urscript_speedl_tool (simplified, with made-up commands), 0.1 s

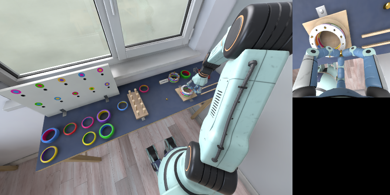R 356 579 459, 0 100 -1, 93 0 -36, 7, tips 0 -12 131, 10 5 132, -10 5 132. Base. Camera 640, 0 83 56, 100 0 0

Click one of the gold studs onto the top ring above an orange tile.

speedl(in_tool([0.004, -0.001, 0.020, 0.00, 0.00, 0.00]), a=5)
rq_move(255)
set_thumb([0.000, 0.000, 0.000])
set_index([0.000, 0.000, 0.000])
set_middle([0.000, 0.000, 0.000])
set_base([0.000, 0.000, 0.00])
